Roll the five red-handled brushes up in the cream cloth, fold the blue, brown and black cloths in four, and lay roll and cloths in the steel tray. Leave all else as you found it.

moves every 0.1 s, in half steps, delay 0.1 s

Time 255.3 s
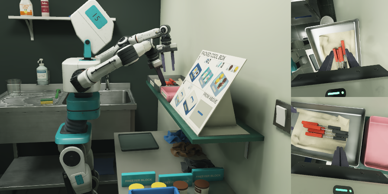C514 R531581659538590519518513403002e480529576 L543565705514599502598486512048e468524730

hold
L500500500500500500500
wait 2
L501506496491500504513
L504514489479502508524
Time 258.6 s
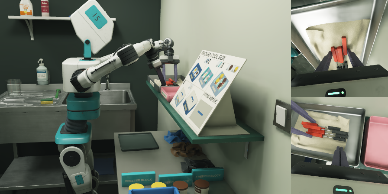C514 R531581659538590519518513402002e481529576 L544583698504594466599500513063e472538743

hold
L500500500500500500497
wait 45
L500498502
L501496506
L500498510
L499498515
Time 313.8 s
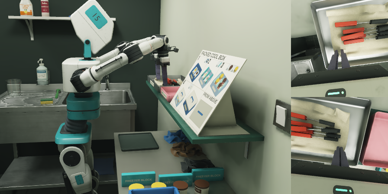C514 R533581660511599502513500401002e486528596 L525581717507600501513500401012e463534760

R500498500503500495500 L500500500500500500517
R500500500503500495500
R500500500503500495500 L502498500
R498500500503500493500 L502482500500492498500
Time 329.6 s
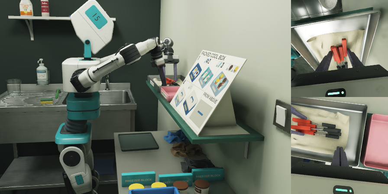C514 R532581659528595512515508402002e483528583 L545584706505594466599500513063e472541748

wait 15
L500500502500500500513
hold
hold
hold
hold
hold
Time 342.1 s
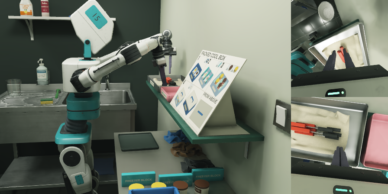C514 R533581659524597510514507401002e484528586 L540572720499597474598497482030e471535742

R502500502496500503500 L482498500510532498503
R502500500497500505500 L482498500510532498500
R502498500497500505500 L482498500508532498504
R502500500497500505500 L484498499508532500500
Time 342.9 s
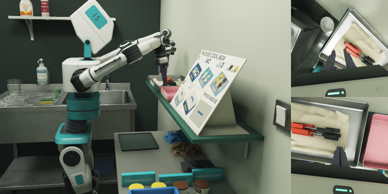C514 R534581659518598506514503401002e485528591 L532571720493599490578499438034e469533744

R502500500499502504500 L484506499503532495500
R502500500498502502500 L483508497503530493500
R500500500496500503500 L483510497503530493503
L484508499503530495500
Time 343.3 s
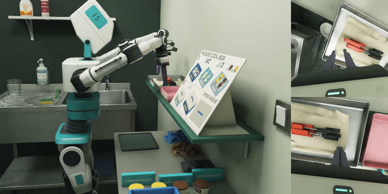C514 R534581659515599505513503401002e485528593 L529573719496600494561498421034e466531751

R500500500498500502500 L487508499503532495500
R502500500498500502500 L487508499505532493500
R502500500499500504500 L487508499505530493500
L490508500503530495500
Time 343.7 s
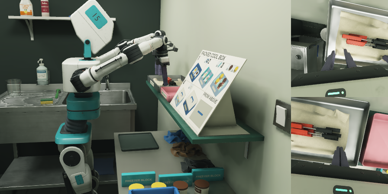C514 R534581659513599503513501401002e486528595 L525574719500600498540498409037e464532756

R500500500498500502500 L494506499503532495500
R500498500496500503500 L496504499503532493500
L496502501503524495500
hold
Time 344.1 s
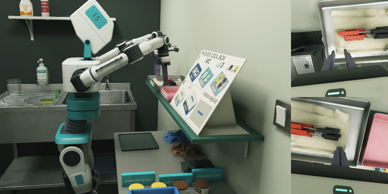C514 R534581659511599502513500401002e486529597 L524576719504600500518499402037e463533759

L500500498500502500500
hold
hold
hold
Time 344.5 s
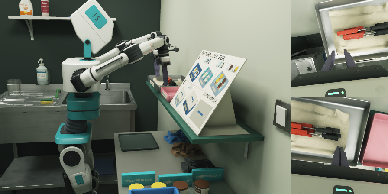C514 R534581660511599501513500401002e486529597 L524576719505600501513500401037e462533760

L500508500
L500516500
L502522502
L502524500
L500524500
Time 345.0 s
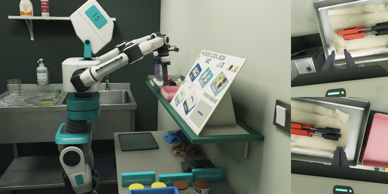C514 R534581660511599501513500401002e486529597 L524579719505600501513500401037e463535761

L500524500
L500518502
L500512502
L500506500
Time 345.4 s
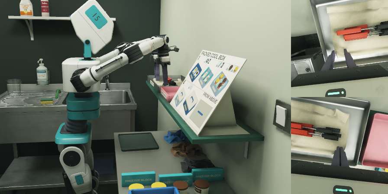C514 R534581660511599501513500401002e486529597 L524584719505600501513500401037e463536762

hold
hold
L500500498500500500495
hold
hold
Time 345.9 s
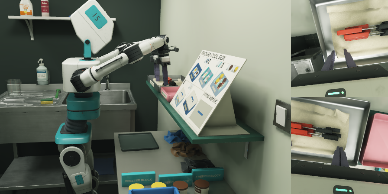C514 R534581660511599501513500401002e486529597 L524584719505600501513500401037e463537763

hold
L500498500500500500493
hold
L500500500
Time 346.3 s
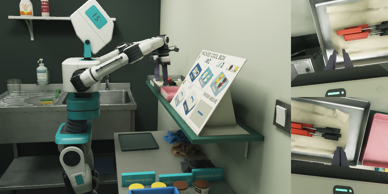C514 R534581660511599501513500401002e486529597 L524584719505600501513500401025e463537762

hold
L500500500500500500494
hold
hold
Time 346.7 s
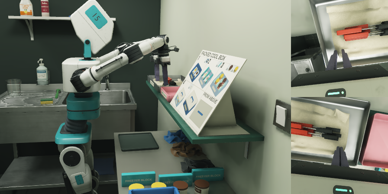C514 R534581660511599501513500401002e486529597 L524584719505600501513500401019e463537762

hold
L500500500500500500493
hold
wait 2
L500500500500500500496
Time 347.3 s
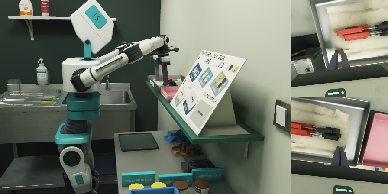C514 R534581660511599501513500401002e486529597 L524584719505600501513500401012e463537762

hold
hold
hold
L502500498500500500495
hold
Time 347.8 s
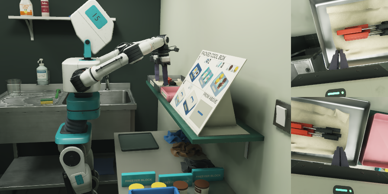C514 R534581660511599501513500401002e486529597 L524584719505600501513500401002e463537762

L500502500
hold
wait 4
R504496499 L504490501500500498500
R506492501 L509478502501500496500
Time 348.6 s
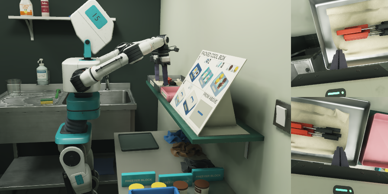C514 R534581660511599501513500401002e486529597 L524584718505600501513500401002e463537762

R508488500 L511472502501500496500
R510486500 L513470503501500496500
R515482501500500498500 L519472504501500494500
R521480502501500496500 L527476502501500494500e501484484
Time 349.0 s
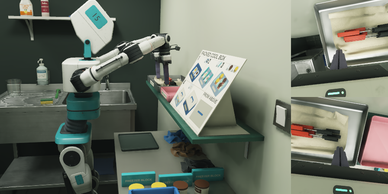C514 R536578659511599501513500401002e486528599 L526579719508600501513500401002e463534761

R525480503501500494500 L533482503500500492500
R527484504500500492500 L536486505500500492500
R529490504500500492500 L536490505500500492500
R531496504500500492500 L533494503501500494500
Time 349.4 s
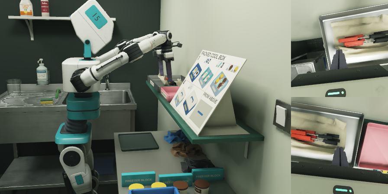C514 R541574660515599502513500401002e486527603 L534574720514599501513500401002e464532756

R533500503503500493500 L533498503503500493500
R533500503503500493500 L533500503502500491500
R535502503500500492500 L534504505500500492500
R534506505500500490500 L534506505500500490500
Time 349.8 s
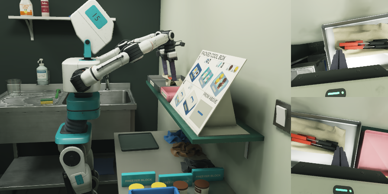C514 R548574661520598503513501401002e486528605 L540574721518598503513500401002e466532754

R530508506500500490500 L531508504502500489500
R525508503502500489500 L525506503502500489500
R513504501 L513504501
hold
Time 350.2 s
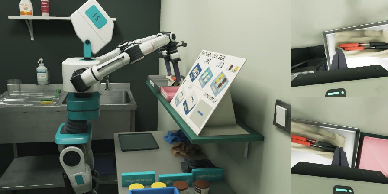C514 R554575662527596503513500401002e487529606 L547575722525597503513500401002e466533753

hold
hold
hold
R498494498500500492500 L498496500501500494500
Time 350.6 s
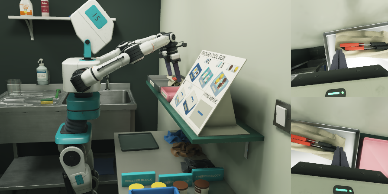C514 R555575662527596504513500401002e487530606 L547575722526597503513500401002e466534753

R491488498501500485500e486478464 L496490499501500485500
R487482499503500483500 L492484500502500481500
R485480499502500481500 L492482500502500481500
R487478499502500481500 L496484499502500481500
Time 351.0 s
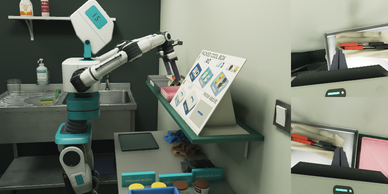C514 R552572662540592505513500401002e484525598 L546572722538592505513500401002e462533760

R490478500503500483500 L497484496502500481500
R492480500503500483500 L498484498502500479500
R492484500503500483500 L498488500502500481500
L498494500500502490500
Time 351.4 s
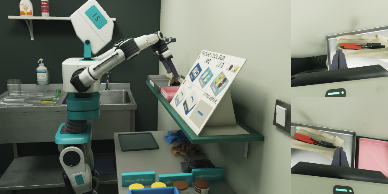C514 R551568662550586506513500401002e482522593 L545570721550586507513500401002e458532765

hold
R500500502500500500500 L502500500500500500500
hold
hold
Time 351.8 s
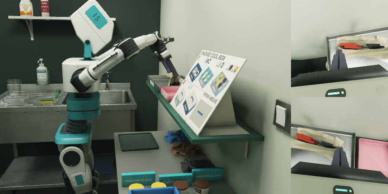C514 R550567662553585507513500401002e481522591 L545569721552585506513500401002e457532767

hold
hold
hold
hold
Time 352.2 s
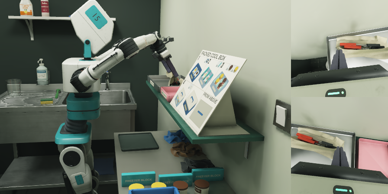C514 R550567662553585507513500401002e481521591 L545569721552585506513500401002e457532767

R491504498499500506500 L490506500499500506500
R481508496499500513500 L479512498499500515500
R474510495497500517500 L474516495498500519500
R473510498497500517500 L473516496498500519500
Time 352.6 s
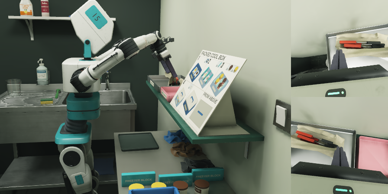C514 R547568661547588506513500401002e481522591 L542571721546588506513500401002e457532766

R473512498499500515500 L473518498497500517500
R475514497501500512500 L475520497497500517500e503498495
R477516497501500512500 L477522497499500516500
R479518496500500510500 L477524497499500516500
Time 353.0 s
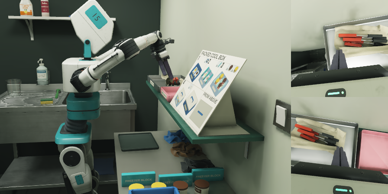C514 R541571661537593506513501401002e482523591 L536575720533594504513500401002e459532765

R481518498500498510500 L477524497497500515500
R483518497500498510500 L479520496497500515500
R483518497500500510500 L479516498499500515500
R483518497502500508500 L479514498499500513500
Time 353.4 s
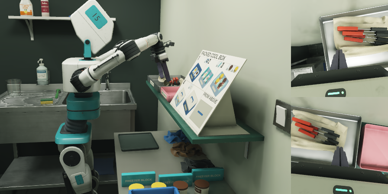C514 R538575660531595506514502401002e482524590 L532579720524597503513500401002e460533764

R485518499 L479514498499500513500
R485516499503498504500 L481512498499500513500
R487514499503498505500 L483510497499500513500
R489512498503500505500 L483508497499500513500
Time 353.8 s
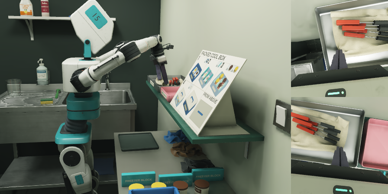C514 R535578660527596508514504401002e483525588 L527582719515599502513500401002e461534764

R490508500501500504500 L483506497500500508500
R490506500 L483504497499500506500
R489504498502500500500 L483502497499500504500
R491504498 L485502499499500504500
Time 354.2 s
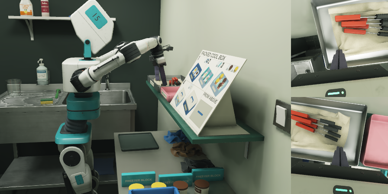C514 R532580659525596509514505401002e483526587 L524583718508600501513500401002e461535763

R494502499502498502500 L488502501499500504500
R494502501 L492502500499500504510
L496502499501500504508
hold
